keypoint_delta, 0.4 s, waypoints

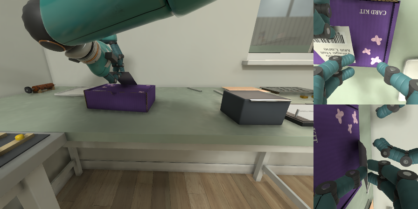R -137 32 443, 14 38 92, 3 -93 38, 0, tips 0 -5 145, 12 8 146, -12 7 146. L -190 18 510, 2 99 10, -99 0 16, 34, tips 0 26 145, 12 -25 147, -12 -25 147. Base. Head 31 19. Camera 963, 0 33 94, 100 0 0

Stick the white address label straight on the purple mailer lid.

R499524491499500499499500499t500507497i500492496m500491496 L549533496496501501505500500t500499500i500500500m500499500 B500500500
